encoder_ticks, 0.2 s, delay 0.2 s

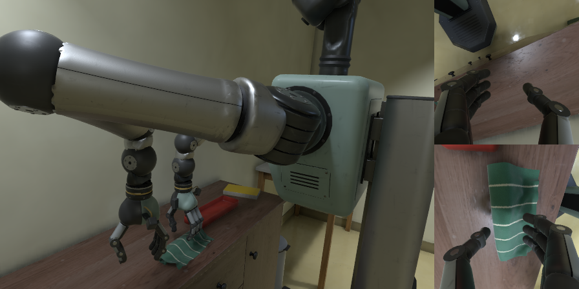R joints 97 4 -124 91 -57 7 -11, 482 -4 860, -3 -1 -100, -99 -13 3, 57, tips 0 -38 145, 23 37 147, 0 37 147, -23 37 147. L joints 112 58 -125 134 -70 -2 45, 379 273 954, 0 0 -100, 45 89 0, 57, tips 0 38 145, 23 -37 146, 0 -37 147, -23 -37 147. Torso joints 783. Base. Camera -110 682 1359, 55 -81 -21, -82 -57 5
3149,2094,641,3089,1399,2132,1928,57,0,-38,145,23,37,147,0,37,147,-23,37,147,3327,2704,626,3568,1248,2021,2560,57,0,38,145,23,-37,146,0,-37,147,-23,-37,147,783,0,0,2048

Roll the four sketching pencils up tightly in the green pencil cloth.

3113,2085,624,3060,1421,2108,1911,56,0,-38,145,23,36,147,0,37,147,-23,37,147,3327,2704,626,3568,1248,2021,2560,58,0,39,145,23,-37,146,0,-36,147,-23,-37,147,783,0,0,2048
